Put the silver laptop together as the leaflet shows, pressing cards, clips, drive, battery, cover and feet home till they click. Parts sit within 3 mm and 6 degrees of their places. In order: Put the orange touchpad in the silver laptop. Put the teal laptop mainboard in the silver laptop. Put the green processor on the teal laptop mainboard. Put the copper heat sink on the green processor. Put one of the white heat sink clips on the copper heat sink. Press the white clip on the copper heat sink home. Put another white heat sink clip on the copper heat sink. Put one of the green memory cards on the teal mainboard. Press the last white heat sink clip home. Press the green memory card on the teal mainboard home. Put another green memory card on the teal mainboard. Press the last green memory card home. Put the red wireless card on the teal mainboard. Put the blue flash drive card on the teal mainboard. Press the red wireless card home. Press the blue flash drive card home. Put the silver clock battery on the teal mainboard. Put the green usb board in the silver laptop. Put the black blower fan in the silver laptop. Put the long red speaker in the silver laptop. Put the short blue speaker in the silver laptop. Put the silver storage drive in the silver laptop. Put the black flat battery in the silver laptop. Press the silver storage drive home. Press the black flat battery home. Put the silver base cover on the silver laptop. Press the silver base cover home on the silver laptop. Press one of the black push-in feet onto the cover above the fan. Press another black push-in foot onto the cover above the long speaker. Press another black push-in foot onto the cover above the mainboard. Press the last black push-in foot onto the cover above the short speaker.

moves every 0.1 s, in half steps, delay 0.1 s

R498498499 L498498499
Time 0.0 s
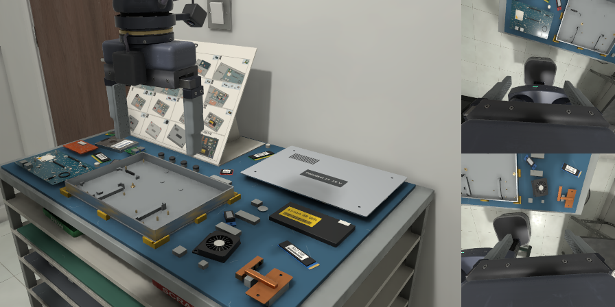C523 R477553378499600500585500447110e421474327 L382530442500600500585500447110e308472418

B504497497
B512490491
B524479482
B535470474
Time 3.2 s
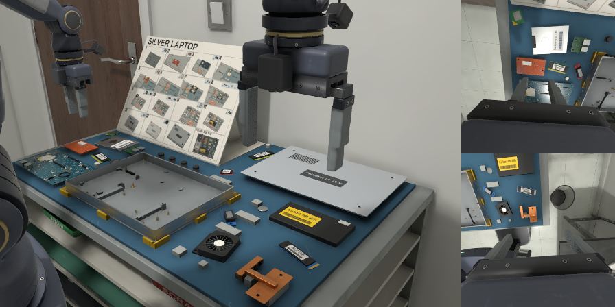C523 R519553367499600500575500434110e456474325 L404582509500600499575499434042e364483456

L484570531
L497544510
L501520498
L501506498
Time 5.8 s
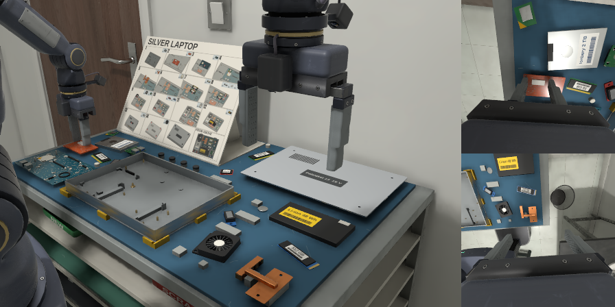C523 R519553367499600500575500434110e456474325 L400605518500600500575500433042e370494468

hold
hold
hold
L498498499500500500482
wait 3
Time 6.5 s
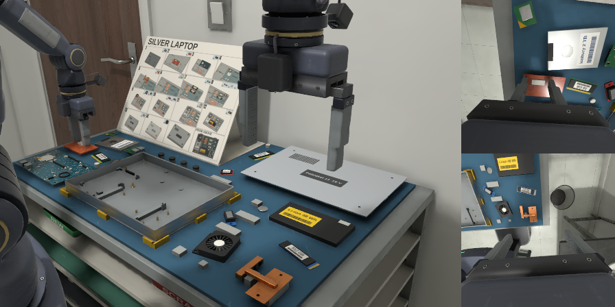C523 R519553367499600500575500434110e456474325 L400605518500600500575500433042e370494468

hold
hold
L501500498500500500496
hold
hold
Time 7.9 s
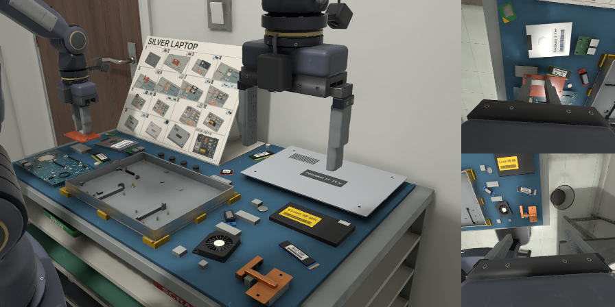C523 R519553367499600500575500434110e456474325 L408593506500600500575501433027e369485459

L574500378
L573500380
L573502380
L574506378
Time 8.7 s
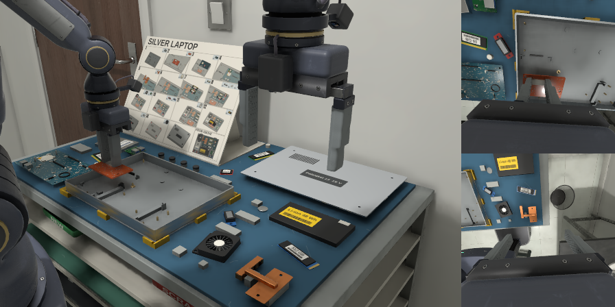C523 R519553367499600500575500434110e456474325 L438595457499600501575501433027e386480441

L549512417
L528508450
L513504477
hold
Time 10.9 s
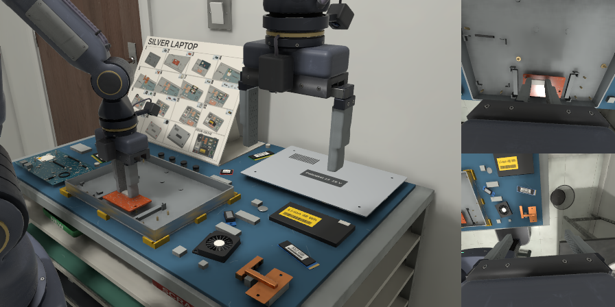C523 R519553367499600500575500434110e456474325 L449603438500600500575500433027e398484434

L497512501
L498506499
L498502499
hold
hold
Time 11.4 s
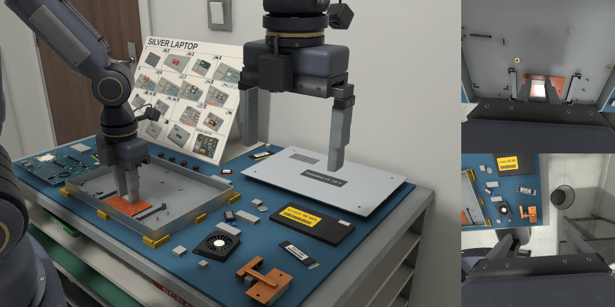C523 R519553367499600500575500434110e456474325 L449605438500600500575500433027e400485434

L498500499500500500510
L498498499500500500506
hold
hold
hold
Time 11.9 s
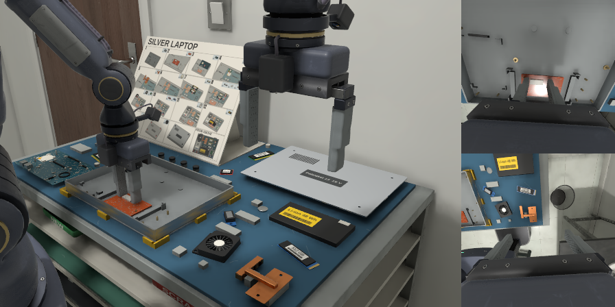C523 R519553367499600500575500434110e456474325 L450605438500600500575500433037e400485434

hold
hold
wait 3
L496482501
L495464503
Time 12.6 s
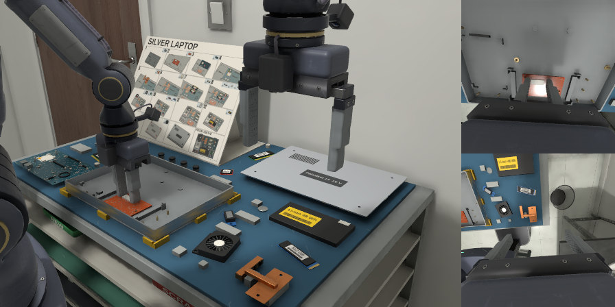C523 R519553367499600500575500434110e456474325 L449605438500600500575500433033e400485434

L485448508
L469444518
L439460535
L412484552500500500522
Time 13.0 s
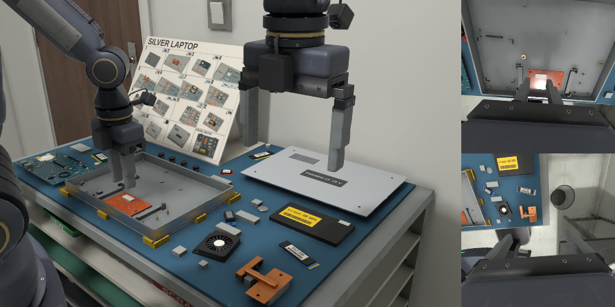C523 R519553367499600500575500434110e456474325 L447596440500600500575500433033e392480434

L394496563
L389498566
L386498569
L389500566
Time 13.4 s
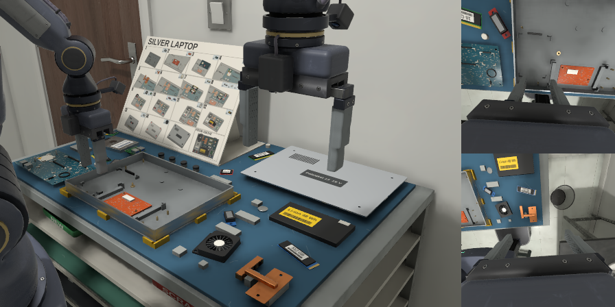C523 R519553367499600500575501434110e456474325 L427594452501600500575499433055e376476439

L389502568
L389504568
L387510567
L389514566
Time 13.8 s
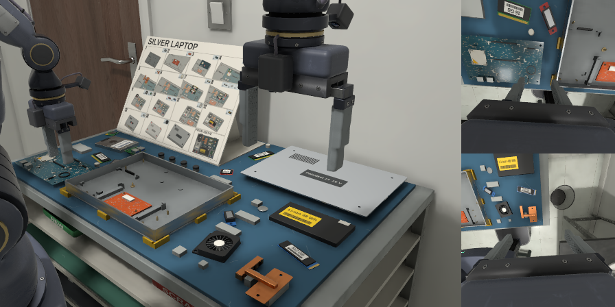C523 R519553367499600500575500434110e456474325 L404594466501600500574499433055e361475442

L396516564
L401514561
L428510542
L456506526
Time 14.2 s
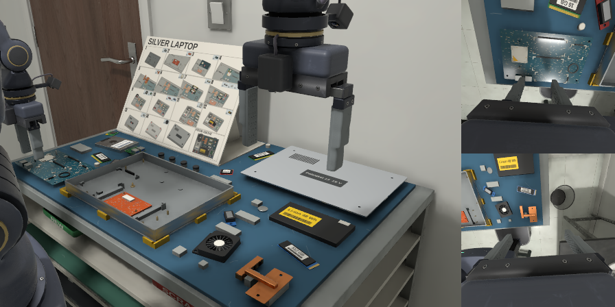C523 R519553367499600500575500434110e456474325 L383597480501600500575499433055e352476444

L480502511
L493500502499500502500
hold
hold
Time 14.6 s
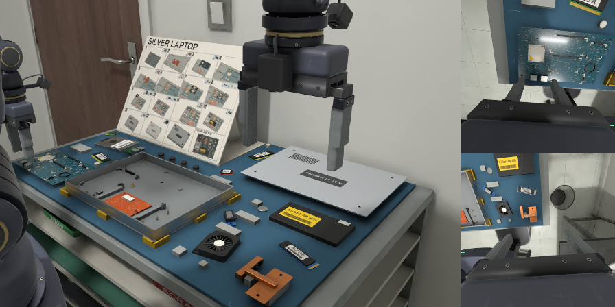C523 R519553367499600500575500434110e456474325 L377598484500600500575500433055e351477445

hold
hold
L501500498
L501500496
hold
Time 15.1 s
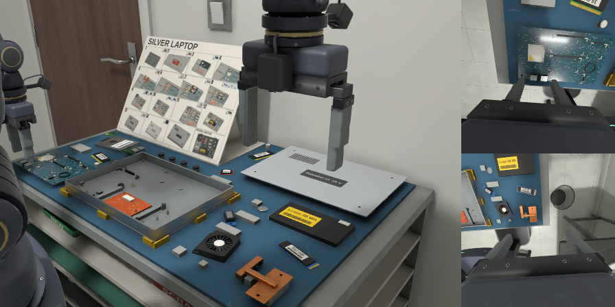C523 R519553367499600500575500434110e456474325 L377598483500600499575500433055e351477446

hold
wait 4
L498506499
L498514499
L498520499
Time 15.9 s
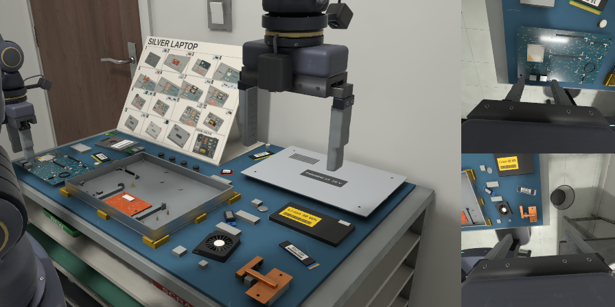C523 R519553367499600500575500434110e456474325 L377599483500600500575500433055e351477446

L499520497
L499520497
L499516497
L500512500
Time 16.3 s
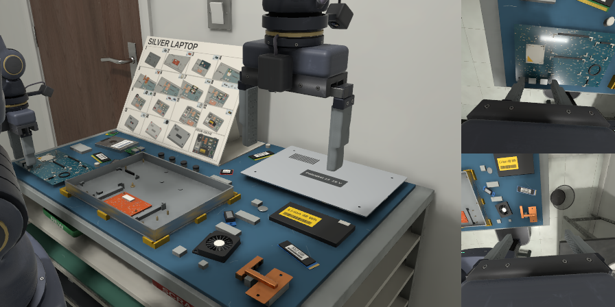C523 R519553367499600500575500434110e456474325 L378603483500600499575500433055e354478449

L500506500
hold
hold
L498500499502498501479
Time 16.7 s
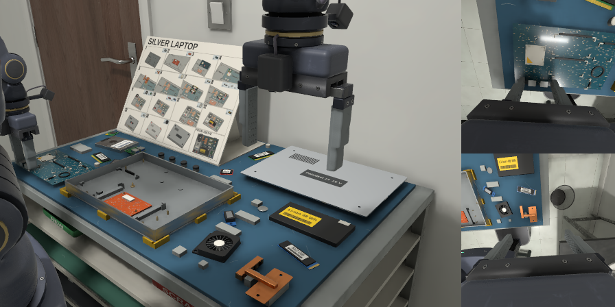C523 R519553367499600500575500434110e456474325 L378605483500600499575500433055e355479451

hold
L499498497500500500500
L499498497
hold
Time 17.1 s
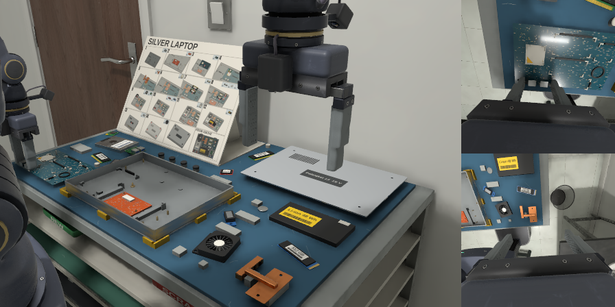C523 R519553367499600500575500434110e456474325 L378605483500600500575500434046e355479450

hold
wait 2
L498482499500500500492
L501464498
L513446493
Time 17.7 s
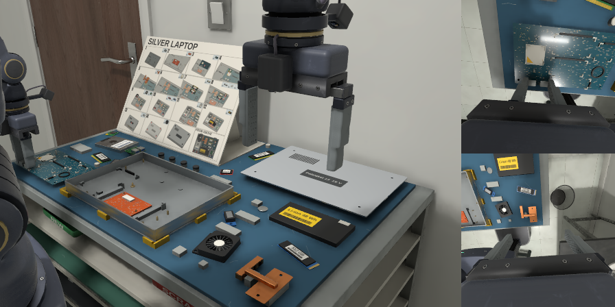C523 R519553367499600500575500434110e456474325 L377604483499600500575500434040e354478450

L530440484501500498500
L561456471
L591480457
R500500500 L610496449
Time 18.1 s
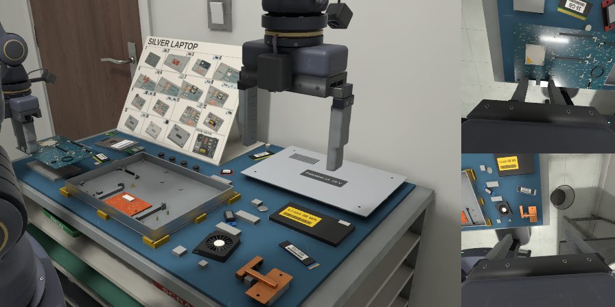C523 R519553367499600500575500434110e456474325 L384594480500600500575500434040e350475442

L616498444
L619498441
L617498442
L620502443
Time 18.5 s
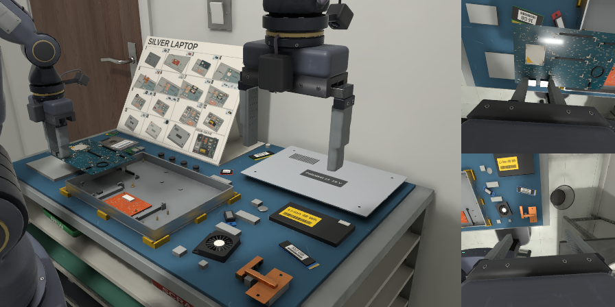C523 R519553367499600500575500434110e456474325 L404593471499600500575501434040e363476443

L620504443
L620510443
L616514444
L613516447
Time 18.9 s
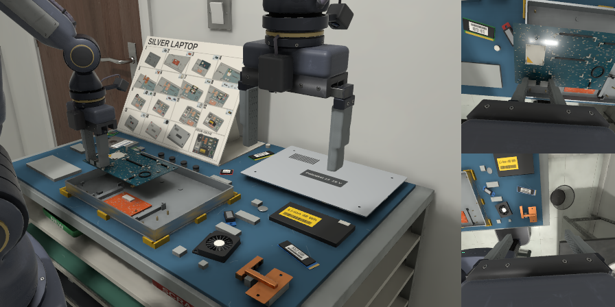C523 R519553367499600500575500434110e456474325 L432594457499600500575501434040e381479442

L606516449
L576512465
L546508479
L519502491
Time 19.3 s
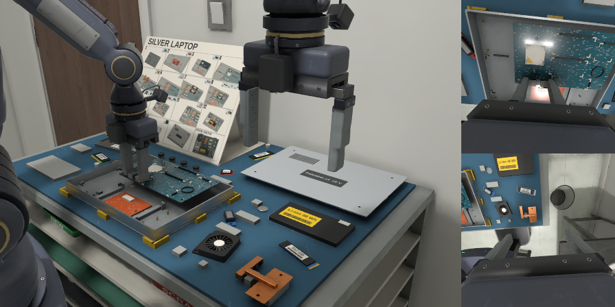C523 R519553367499600500575500434110e456474325 L454598447499600500575501434040e398485438

hold
hold
hold
hold
hold
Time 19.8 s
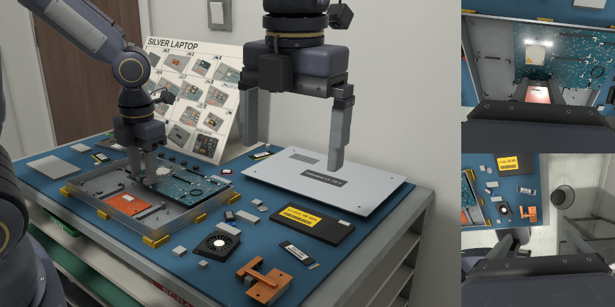C523 R519553367499600500575500434110e456474325 L456599446500600500575500434040e400486438

L495498503
hold
hold
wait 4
L498504499
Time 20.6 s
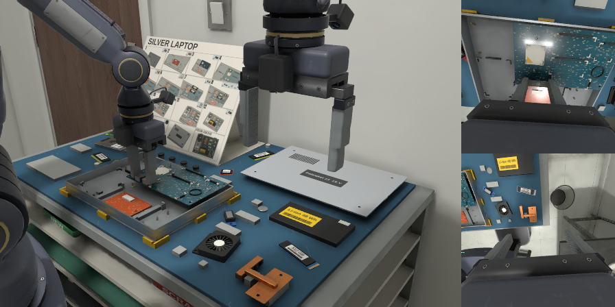C523 R519553367499600500575500434110e456474325 L456599447500600500575500434040e400486438

L498510499
L497516501
L497516501
L498516499
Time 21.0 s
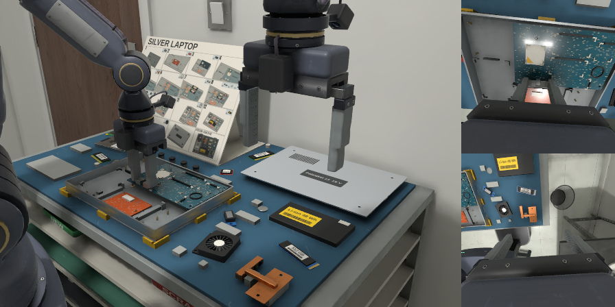C523 R519553367499600500575500434110e456474325 L456601447500600500575500434040e401487438

L498514499
L498510499
L497506501
hold
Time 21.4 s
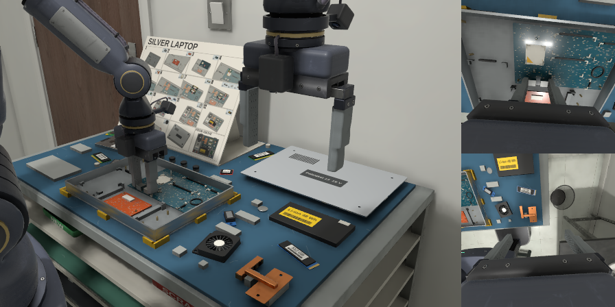C523 R519553367499600500575500434110e456474325 L456604447500600500575500434040e403488438

hold
L498498499500500500510
L498498499500500500506
hold
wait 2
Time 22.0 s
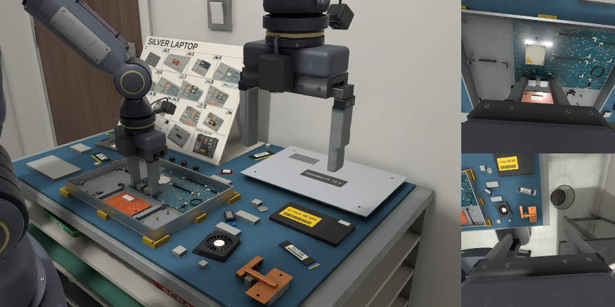C523 R519553367499600500575500434110e456474325 L456604447500600500575500434050e403488439

hold
hold
hold
L498480499
L494462505
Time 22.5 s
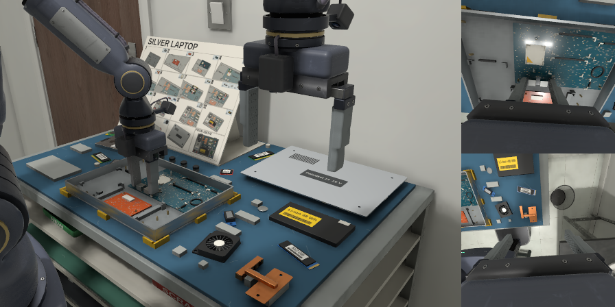C523 R519553367499600500575500434110e456474325 L456604447500600500575500434046e403488438

L489448522500498500500
L477450545500494500500
L462466580500492500500
L450488606500490500477
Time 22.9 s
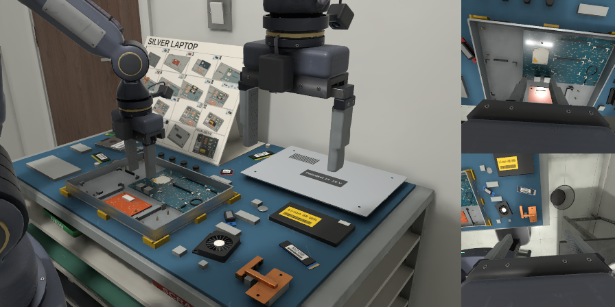C523 R519553367499600500575500434110e456474325 L454595451500600500576500435046e397485439

L445498621500490500500
L444500625500488500500
L444498627500488500500
L444500625500488500500
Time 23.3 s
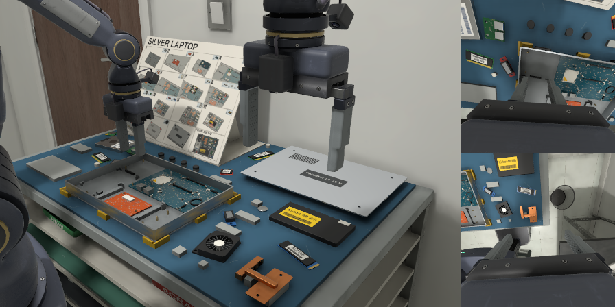C523 R519553367499600500575500434110e456474325 L444594475500600500581500441035e389486449

L444500627502488501500
L444502627502488501500
L445504623500490500500
L445508621501490498500
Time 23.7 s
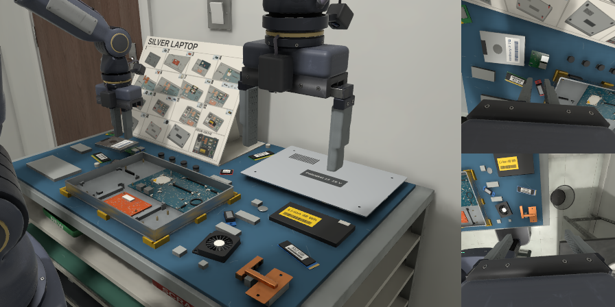C523 R519553367499600500575500434110e456474325 L433594501499600500585500448023e385490459

L445512621503488499500
L445512623502488501500
L445512621500490500500
L451512610500490500500
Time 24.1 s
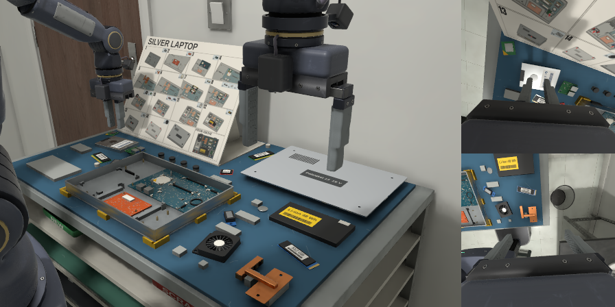C523 R519553367499600500575500434110e456474325 L422596527500600500589500455023e382500471

L462510580502492501500
L478504550
L491500522503498499500
hold
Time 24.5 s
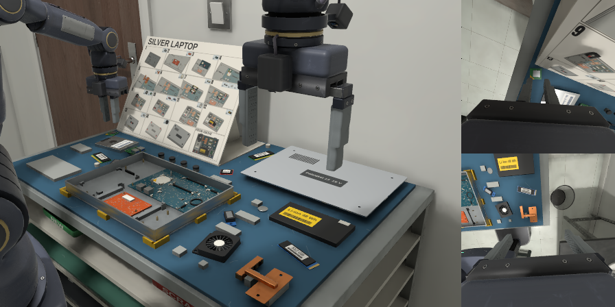C523 R519553367499600500575500434110e456474325 L415598544499600499591500460023e381512479

hold
hold
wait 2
L501498496
hold
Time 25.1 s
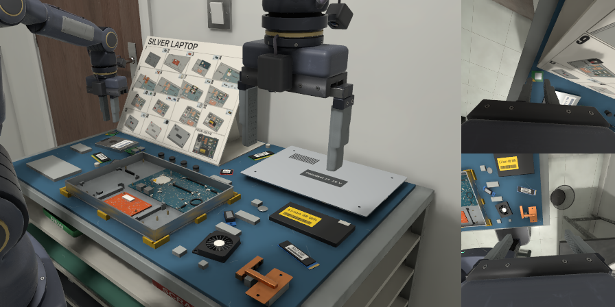C523 R519553367499600500575500434110e456474325 L414599546500600500592500460023e381513480

hold
hold
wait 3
L498508499500498500500
L496518499500496500500
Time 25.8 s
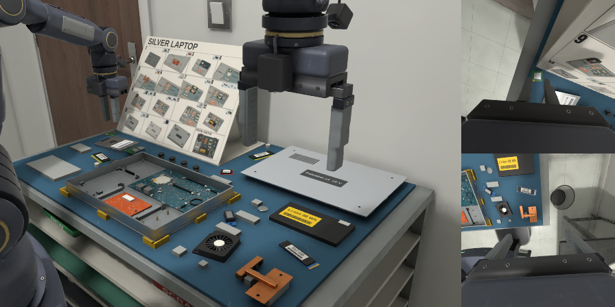C523 R519553367499600500575500434110e456474325 L415599545500600500592500460023e381512480

L496528499500494500500
L496530499500494500500
L499528497
L498524499500498500500
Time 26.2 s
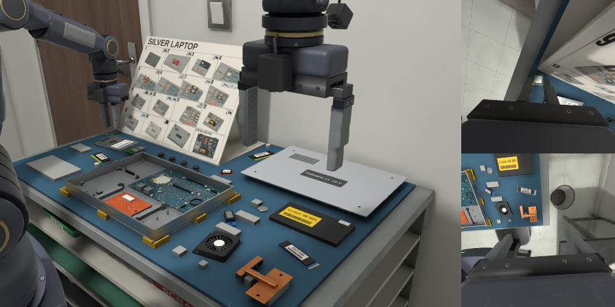C523 R519553367499600500575500434110e456474325 L414604545500600500593500463023e382515481

L498518499
L498510499
L499504497
hold
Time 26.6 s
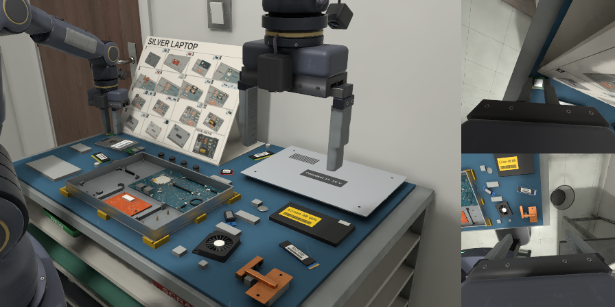C523 R519553367499600500575500434110e456474325 L414608545500600500593500464023e382517481

hold
L501498498500500500491
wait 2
L498498499
hold
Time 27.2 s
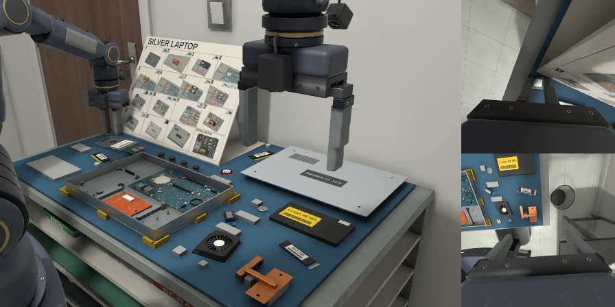C523 R519553367499600500575500434110e456474325 L414608545500600500593500464019e383517481

hold
hold
L499498497500500500495
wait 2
R496512501500488500460 L498480499
R493530502500472500460 L499460497
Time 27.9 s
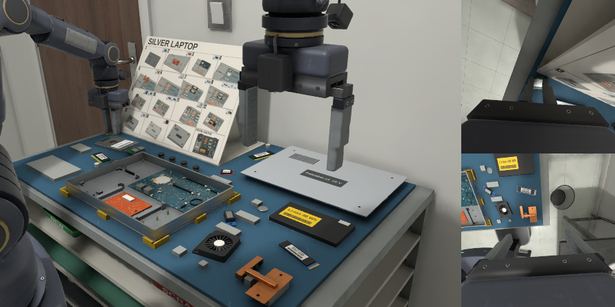C523 R519553367499600500575500434110e456474325 L414608545500600500593500464017e383517481

R489558507500444500460 L503438490
R486578510500422500500 L511430478500502500500
R483590514500408500460 L529448448500506500500
R481592513501402498460 L547474418500510500500
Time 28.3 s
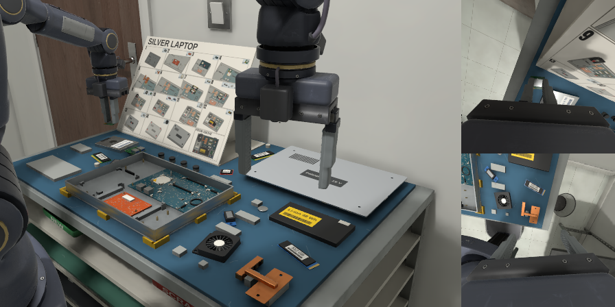C523 R517564369499600499593501464086e458474327 L415597544500600500593500464017e382511478

R483592514503402499460 L558492395500512500500
R481594515503402499460 L565496384500514500500
R483592516500404500500 L567498380500514500500
R483584514501410498500 L566498382498514499500
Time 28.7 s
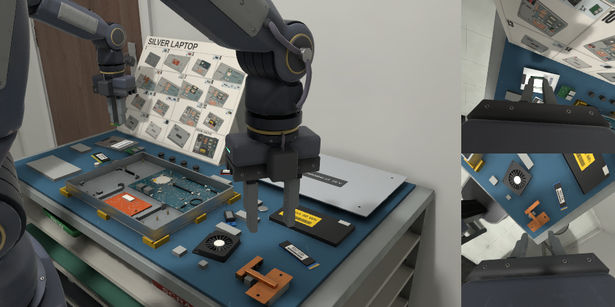C523 R514583372499600500595501532034e466476332 L426594524500600500590500456017e384499469

R487564508501432498500 L565498384498514499500
R490540505501460498500 L564500384498514499500
R495518503500482500500 L566504382500514500500
R497506501500494500500 L564508382500514500500
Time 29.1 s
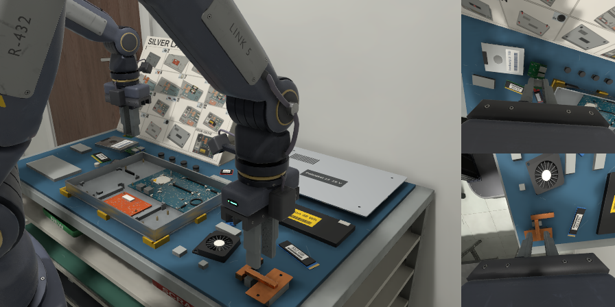C523 R511597374500600500570500572023e475480336 L439594503500600500586500449017e389492459

L566512382500514500500
R498498499 L566514382498514499500
L562516387498514499500
L557514396498512499500
